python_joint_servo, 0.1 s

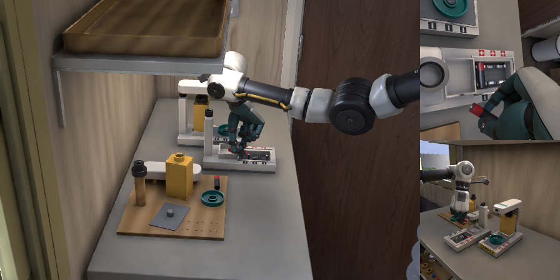R joints 45 25 49 6 -109 109, 489 -486 81, 14 37 -92, -62 -69 -37, 2, tips 15 35 124, 16 59 125, 7 45 63, -11 42 56, -22 42 51. Torso joints 437. Base. Camera 490 676 715, 5 -88 -47, -100 -7 2
arm.servo_j([0.780, 0.436, 0.858, 0.102, -1.898, 1.908])
arm.gripper.move(0.002)
arm.move_thumb(0.015, 0.035, 0.124)
arm.move_index(0.016, 0.059, 0.125)
arm.move_middle(0.007, 0.045, 0.063)
arm.move_ring(-0.011, 0.042, 0.056)
arm.move_little(-0.022, 0.042, 0.051)
torso.move(0.437)
base.move(0.000, 0.000, 0.000)

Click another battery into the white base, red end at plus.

arm.servo_j([0.828, 0.507, 0.754, 0.230, -1.887, 2.106])
arm.gripper.move(0.000)
arm.move_thumb(0.017, 0.048, 0.120)
arm.move_index(0.017, 0.048, 0.121)
arm.move_ring(-0.010, 0.042, 0.056)
arm.move_little(-0.021, 0.041, 0.051)
